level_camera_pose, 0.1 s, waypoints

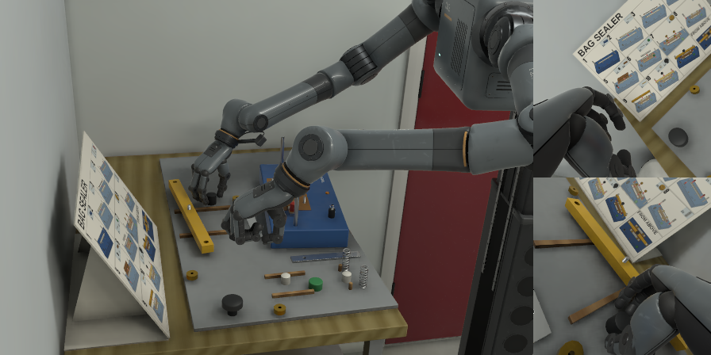R -115 805 1544, 0 100 0, -75 0 -66, 35, tips 17 21 124, 26 73 125, 6 72 124, -13 40 67. L -3 632 1029, 1 100 0, 100 -1 4, 14, tips 17 -25 107, 26 -67 109, 6 -43 75, -13 -40 66. Base. Camera 840, 1 44 90, 100 -3 0
R471701636500600500425500434035t500500500i500500500m500500500r500500500 L499658507501600500600499504014t500500500i500500500m500500500r500500500 B500500500

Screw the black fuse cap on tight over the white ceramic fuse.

R471701636501600500424500435035r500501500 L499658507501600500600499504015t500501500i500501500m500500498
